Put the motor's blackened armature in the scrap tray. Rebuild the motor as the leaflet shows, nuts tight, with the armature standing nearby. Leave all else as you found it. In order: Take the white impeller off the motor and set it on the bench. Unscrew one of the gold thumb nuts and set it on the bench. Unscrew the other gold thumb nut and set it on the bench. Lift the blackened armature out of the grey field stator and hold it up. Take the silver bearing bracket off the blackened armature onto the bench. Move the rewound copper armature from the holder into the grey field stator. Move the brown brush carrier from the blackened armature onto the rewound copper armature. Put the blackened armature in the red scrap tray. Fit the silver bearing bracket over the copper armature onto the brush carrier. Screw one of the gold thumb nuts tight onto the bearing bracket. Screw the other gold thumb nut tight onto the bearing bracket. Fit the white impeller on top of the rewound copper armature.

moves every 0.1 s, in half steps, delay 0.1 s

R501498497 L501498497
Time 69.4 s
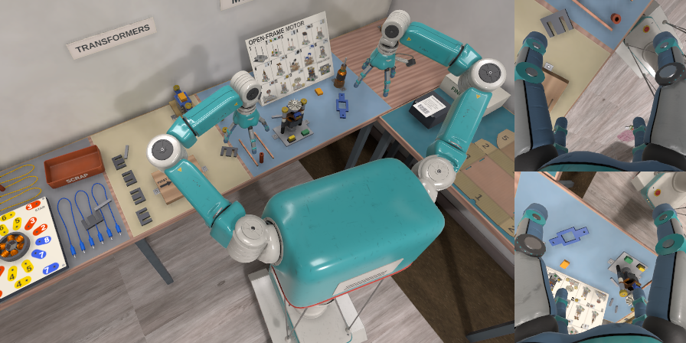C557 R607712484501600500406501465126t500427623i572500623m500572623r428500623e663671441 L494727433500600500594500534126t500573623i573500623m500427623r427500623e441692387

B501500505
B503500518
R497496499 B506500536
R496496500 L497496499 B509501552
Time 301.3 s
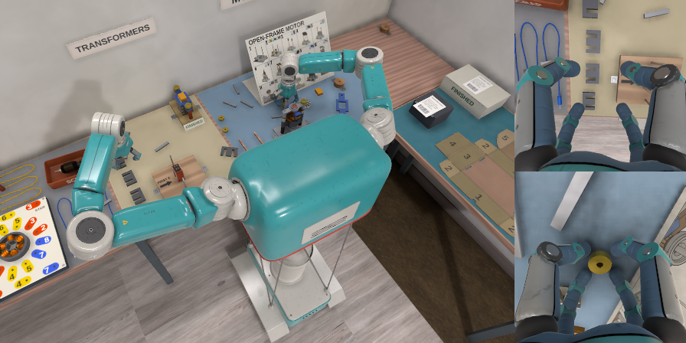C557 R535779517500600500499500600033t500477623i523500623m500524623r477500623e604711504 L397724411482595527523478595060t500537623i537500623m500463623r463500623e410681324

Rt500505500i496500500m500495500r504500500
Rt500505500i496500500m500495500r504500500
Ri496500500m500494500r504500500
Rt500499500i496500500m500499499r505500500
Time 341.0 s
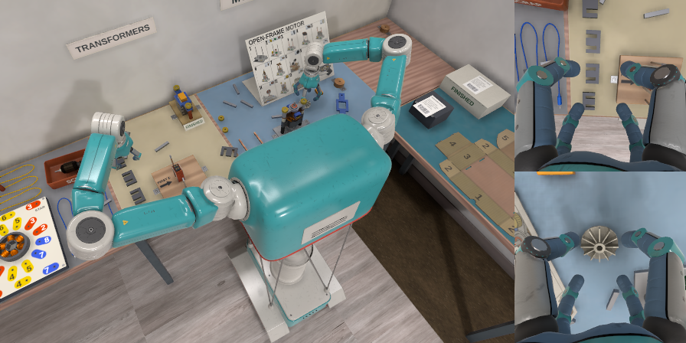C557 R557769520500600500461499408062t500463623i538500623m500538623r462500623e623694499 L397724411482595527523478595060t500537623i537500623m500463623r463500623e410681324

hold
R501496497
R501498497t500503500i496500500m500496500r503500500
R502506499t500505499i493500499m500493499r507500499
R502516499t500503500i497500500m500497500r503500500
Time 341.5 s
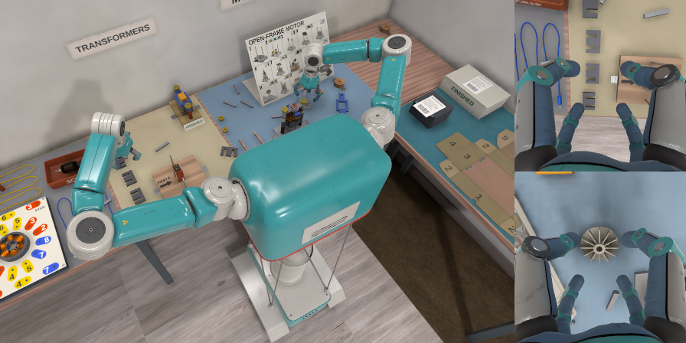C557 R557769520499600500461500408061t500463623i537500623m500537623r463500623e623695499 L397724411482595527523478595060t500537623i537500623m500463623r463500623e410681324

R500526500502500499500t500506498i492500498m500492498r508500498
R500530500t500499500i501500500m500501500r499500500
R500526500t500499500
R501520497m500503501
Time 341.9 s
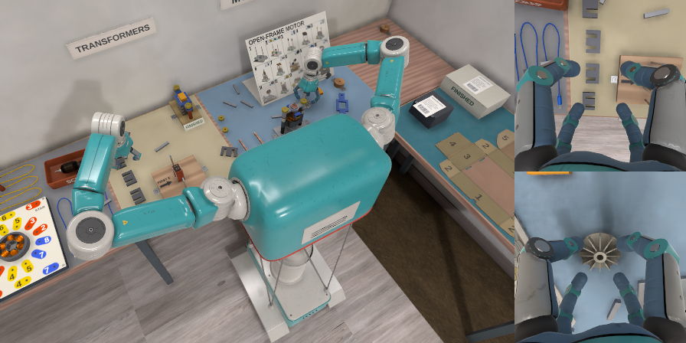C557 R557775520500600501461500408049t500468622i531500622m500531622r469500622e622697500 L397724411482595527523478595060t500537623i537500623m500463623r463500623e410681324

R501510497
hold
hold
Rt500503500i496500500m500496500r503500500
Rt500504500m500495500r504500500
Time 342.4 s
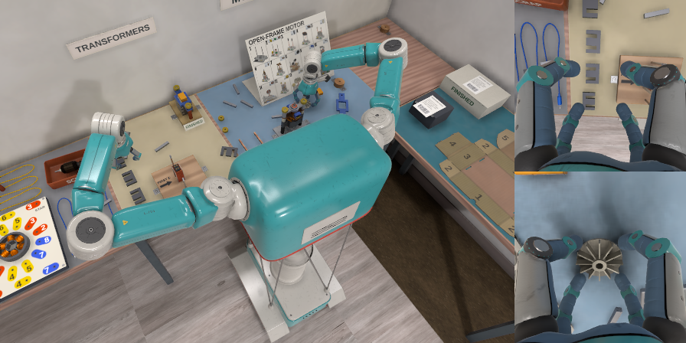C557 R557778520500600501461500408054t500466623i534500623m500534623r466500623e621699500 L397724411482595527523478595060t500537623i537500623m500463623r463500623e410681324

Rt500504500i495500500
Rt500504500i496500500m500495500r504500500
Rt500504500i496500500m500495500r504500500
R500498500t500504500i496500500m500495500r504500500
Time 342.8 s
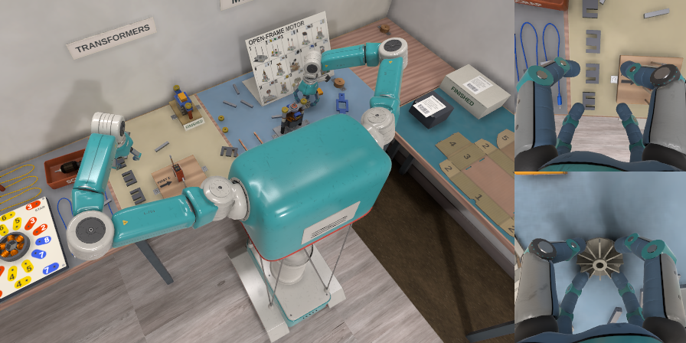C557 R557778520500600501461500408044t500471623i529500623m500529623r470500623e621699500 L397724411482595527523478595060t500537623i537500623m500463623r463500623e410681324

Rt500504500i496500500m500495500r504500500
Rt500504500i495500500m500495500r504500500
Rt500505500i495500500m500494500r504500500
Rt500505500i495500500m500494499r505500500
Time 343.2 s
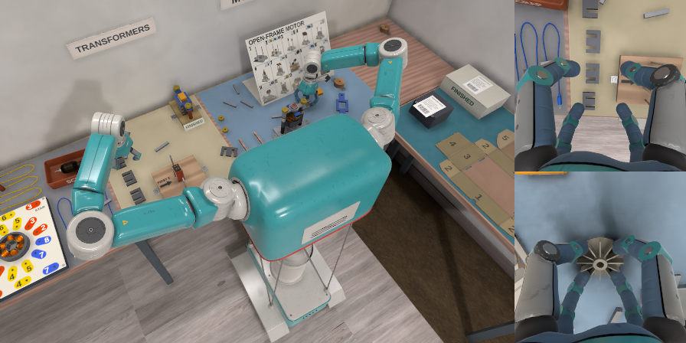C557 R557778520500600501461500408038t500474623i526500623m500526624r474500623e621699500 L397724411482595527523478595060t500537623i537500623m500463623r463500623e410681324

Rt500505500i499500500m500499499r505500500
Rt500506499i499500499m500499499r506500500
Rt500507499r506500499
Rt500507499r507500499
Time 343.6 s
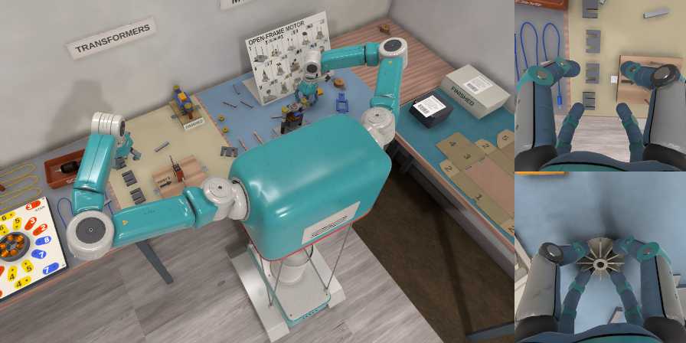C557 R557778520500600501461500408035t500477624i526500624m500526624r476500624e621699500 L397724411482595527523478595060t500537623i537500623m500463623r463500623e410681324

Rt500508499r508500499
Rt500503499
Rr509500498
Rr510500498
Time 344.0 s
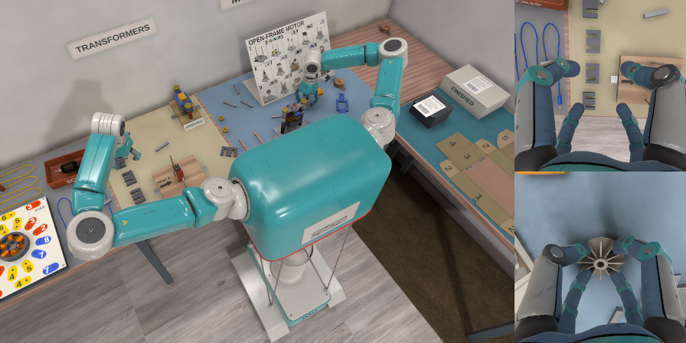C557 R557778520500600501461501408035t500477625i526500623m500526624r476500625e621699500 L397724411482595527523478595060t500537623i537500623m500463623r463500623e410681324

Ri499500500
Rr510500498
Rr511500498
hold
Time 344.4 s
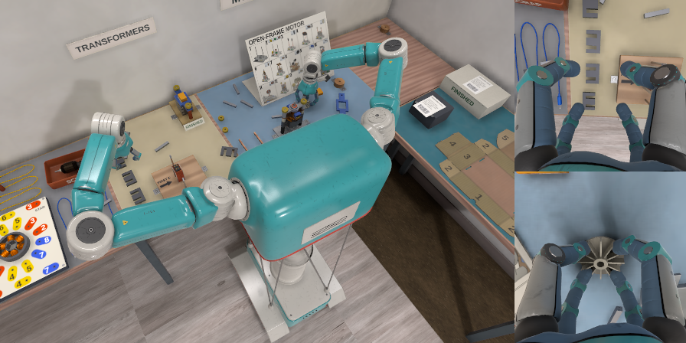C557 R557778520500600501461501408036t500477625i526500623m500526624r478500626e621699500 L397724411482595527523478595060t500537623i537500623m500463623r463500623e410681324

Rr512500497
Rr513500497
hold
Rr514500497
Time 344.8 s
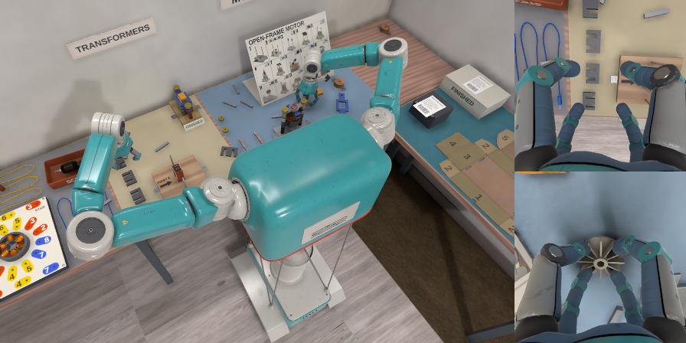C557 R556777520500600501461501408036t500477625i526500623m500526624r478500627e621699500 L397724411482595527523478595060t500537623i537500623m500463623r463500623e410681324

Rr515500496
hold
Rr516500496
Rr516500496
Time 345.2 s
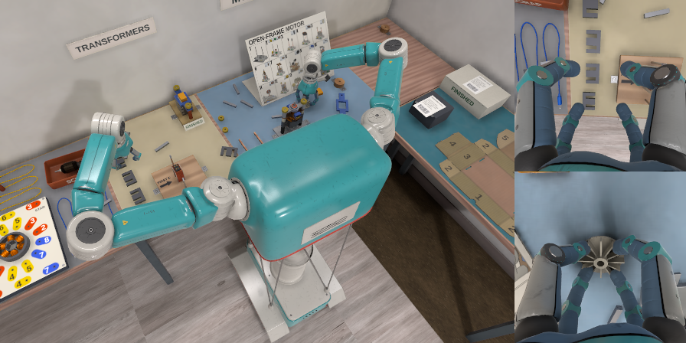C557 R556777520499600501461501408036t500477625i526500623m500526624r479500627e621699500 L397724411482595527523478595060t500537623i537500623m500463623r463500623e410681324

Rr517500496
Rt500506498i497500499m500496499r515500494
Rt500510496i492500497m500491497r520500490
Rt500513495i487500496m500486495r526500487
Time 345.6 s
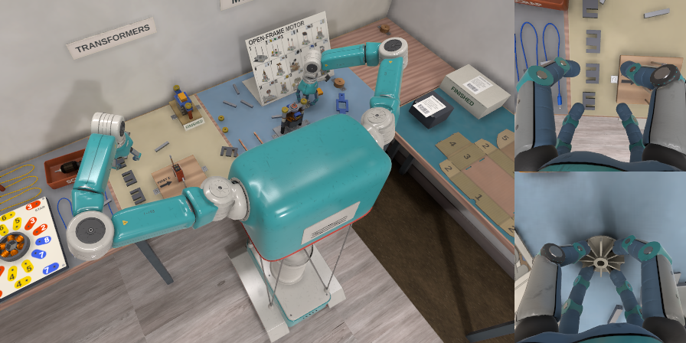C557 R556777520499600501461500408035t500477625i526500623m500525624r480500628e621698500 L397724411482595527523478595060t500537623i537500623m500463623r463500623e410681324

Rt500514494i486500495m500485494r527500486
hold
R502498499
R502488499r527500487
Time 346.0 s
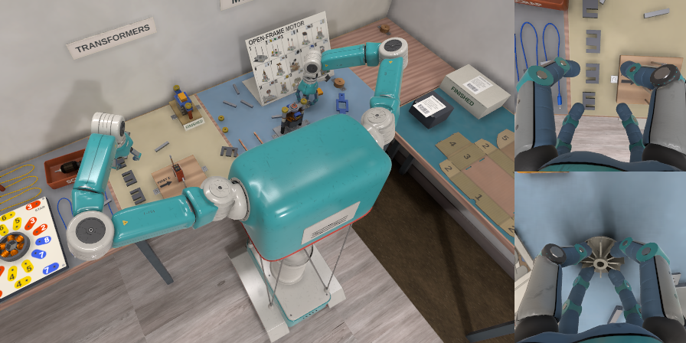C557 R556777520499600501461500408030t500479624i523500622m500523623r481500627e621699500 L397724411482595527523478595060t500537623i537500623m500463623r463500623e410681324

R502474499
R501446497
R501420497e507458491
R500396500
